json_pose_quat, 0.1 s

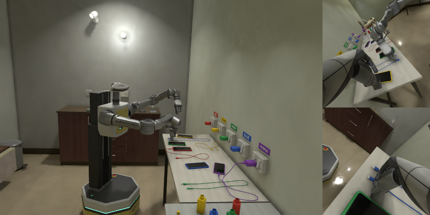R 559 141 2, 1 -2 -100, -42 91 -2, 0, tips 19 44 122, 19 61 122, 7 47 77, -11 44 69. L 539 368 204, 4 -7 -100, -50 86 -9, 0, tips 18 -39 122, 19 -64 124, 7 -47 80, -11 -44 71. Base. Camera 1076 -1718 690, -32 93 -19, 94 33 4
{"right": {"position": [0.559, 0.141, 0.002], "rotation": [0.000, -0.213, 0.977, -0.012], "gripper": 0.000, "thumb": [0.019, 0.044, 0.122], "index": [0.019, 0.061, 0.122], "middle": [0.007, 0.047, 0.077], "ring": [-0.011, 0.044, 0.069]}, "left": {"position": [0.539, 0.368, 0.204], "rotation": [0.011, -0.261, 0.964, -0.042], "gripper": 0.000, "thumb": [0.018, -0.039, 0.122], "index": [0.019, -0.064, 0.124], "middle": [0.007, -0.047, 0.080], "ring": [-0.011, -0.044, 0.071]}, "base": [0.000, 0.000, 0.000]}

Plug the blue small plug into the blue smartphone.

{"right": {"position": [0.560, 0.140, 0.004], "rotation": [0.000, -0.213, 0.977, -0.013], "thumb": [0.018, 0.048, 0.120], "index": [0.019, 0.057, 0.122]}, "left": {"gripper": 0.001, "index": [0.019, -0.063, 0.124], "middle": [0.007, -0.047, 0.081]}}
